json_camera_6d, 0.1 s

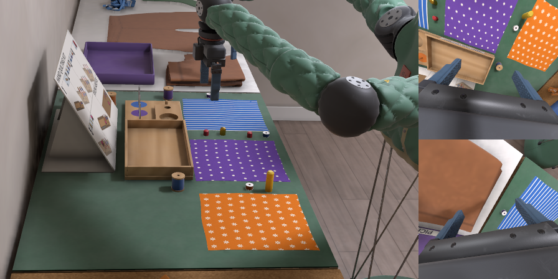R 41 -302 2440, -3 95 32, 71 24 -66, 110. L 0 -134 1786, -6 90 43, 22 43 -88, 110. Camera 891, 6 -90 -43
{"right": {"position": [0.041, -0.302, 2.440], "rotation": [0.707, -0.208, 0.676, 0.707, 0.243, -0.665], "gripper": 0.110}, "left": {"position": [0.000, -0.134, 1.786], "rotation": [0.974, -0.044, 0.222, 0.220, 0.428, -0.877], "gripper": 0.110}}

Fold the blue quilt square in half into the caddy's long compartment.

{"right": {"position": [0.043, -0.292, 2.431], "rotation": [0.655, -0.225, 0.722, 0.756, 0.219, -0.617], "gripper": 0.110}, "left": {"position": [0.000, -0.134, 1.786], "rotation": [0.974, -0.044, 0.223, 0.220, 0.428, -0.877], "gripper": 0.110}}
